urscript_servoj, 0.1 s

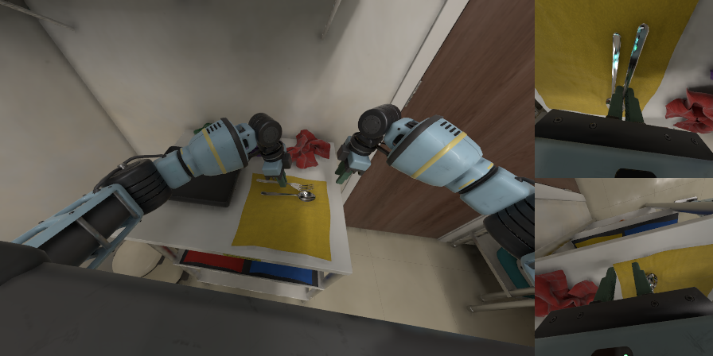R joints 96 29 -72 76 79 -89 -46, 592 -169 75, 0 14 -99, -100 1 0, 29. L joints 90 14 -68 75 74 -84 -41, 558 14 52, -1 -29 -96, 99 -10 2, 6. Torso joints 432. Base. Head 8 50. Camera 177 11 518, 64 9 -76, 15 -99 0
servoj([1.6838, 0.5077, -1.2620, 1.3218, 1.3756, -1.5532, -0.7943]) # right
rq_move(187) # right
servoj([1.5664, 0.2528, -1.1898, 1.3145, 1.2880, -1.4726, -0.7217]) # left
rq_move(240) # left
set_torso([0.432])
set_base([0.000, 0.000, 0.0000])
set_head([0.1460, 0.8665])

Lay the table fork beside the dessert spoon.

servoj([1.6833, 0.5091, -1.2620, 1.3228, 1.3750, -1.5531, -0.7946]) # right
servoj([1.5481, 0.2410, -1.1973, 1.3376, 1.2792, -1.4651, -0.6986]) # left
rq_move(246) # left
set_base([0.000, 0.000, -0.0001])
